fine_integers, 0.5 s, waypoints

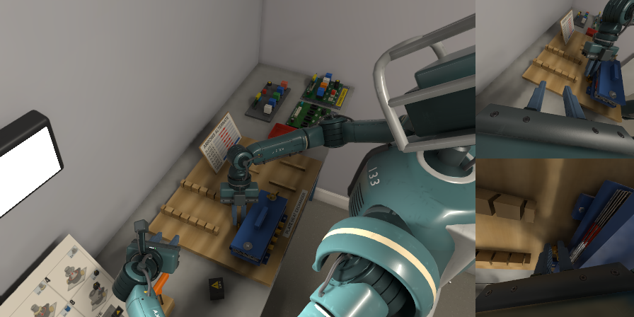R 429 46 46, -23 29 -93, -78 -63 0, 13. L 489 270 166, 37 -74 -56, -89 -45 0, 34. Base. Camera 69 565 946, 41 -57 -71, -80 -60 2
42851,4592,4597,-26466,12655,5043,1316,48950,26975,16550,20497,-12664,10917,3413,0,0,0

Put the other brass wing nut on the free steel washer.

42848,4584,4621,-26458,12659,5038,16,48950,26980,16548,20496,-12663,10918,3413,-8,13,3
